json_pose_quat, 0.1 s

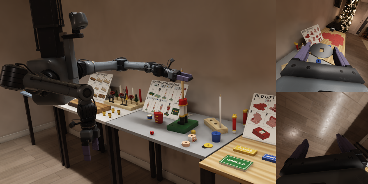R 349 -416 981, 0 0 -100, 0 100 0, 94. L 779 244 1186, 94 -25 -22, -25 -97 -1, 74. Base. Camera 825 -1502 1532, -21 95 -23, 98 20 -7
{"right": {"position": [0.349, -0.416, 0.981], "rotation": [0.000, 0.000, 1.000, 0.001], "gripper": 0.094}, "left": {"position": [0.779, 0.244, 1.186], "rotation": [0.076, 0.775, -0.104, 0.619], "gripper": 0.074}, "base": [0.000, 0.000, 0.000]}

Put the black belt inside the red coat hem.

{"right": {"position": [0.349, -0.417, 0.981], "rotation": [0.000, 0.000, 1.000, 0.000]}, "left": {"position": [0.788, 0.282, 1.218], "rotation": [0.107, 0.802, -0.151, 0.568], "gripper": 0.064}}
